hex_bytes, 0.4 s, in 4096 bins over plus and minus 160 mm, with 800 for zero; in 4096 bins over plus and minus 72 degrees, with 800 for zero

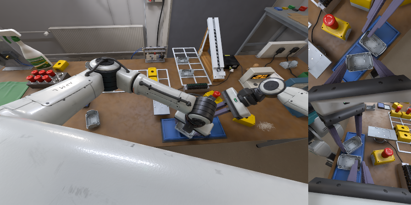R 259 483 231, -61 79 -4, -6 0 100, 14. L 160 501 173, 11 98 16, 81 0 -59, 91. Base. Head 13 57. Camera 547, 0 84 54, 100 0 0

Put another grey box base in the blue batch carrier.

800800800800800800E3580A7F07BA8BE7FE44F5EE800800800800800
